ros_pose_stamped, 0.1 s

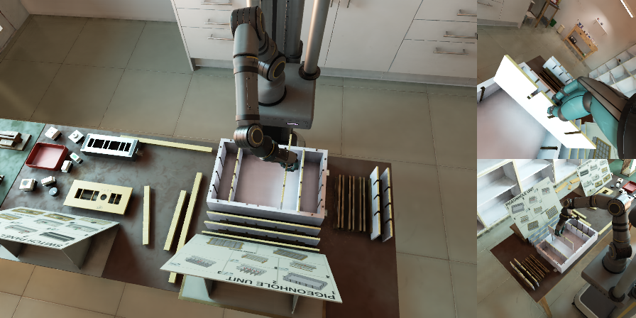R 427 106 184, -3 3 -100, 1 100 3, 0, tips 12 34 104, 18 47 105, 3 47 105. Base. Camera 877 96 1079, -45 -15 -88, -17 98 -8
pose: {position: {x: 0.4268, y: 0.1056, z: 0.1838}, orientation: {x: -0.006, y: -1.000, z: -0.014, w: 0.016}}
gripper: {position: 0.0000}
thumb: {thumb_x: 0.0124, thumb_y: 0.0345, thumb_z: 0.1038}
index: {index_x: 0.0179, index_y: 0.0466, index_z: 0.1047}
middle: {middle_x: 0.0027, middle_y: 0.0469, middle_z: 0.1050}
base: {forward: 0.0000, left: 0.0000, turn_left: 0.000}

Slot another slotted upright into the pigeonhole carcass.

pose: {position: {x: 0.4207, y: 0.0369, z: 0.1829}, orientation: {x: -0.004, y: -1.000, z: -0.015, w: 0.022}}
thumb: {thumb_x: 0.0179, thumb_y: 0.0674, thumb_z: 0.0838}
index: {index_x: 0.0160, index_y: 0.0253, index_z: 0.0928}
middle: {middle_x: 0.0042, middle_y: 0.0354, middle_z: 0.0983}
